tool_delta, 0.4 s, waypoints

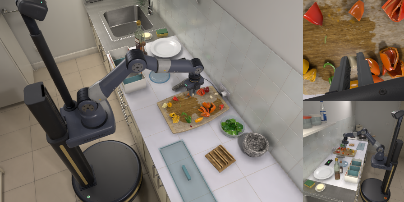R 211 1098 964, 1 100 0, 89 -1 46, 14. Base. Camera 1226, -3 77 64, 100 4 0

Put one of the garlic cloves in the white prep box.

R632414486501500504497
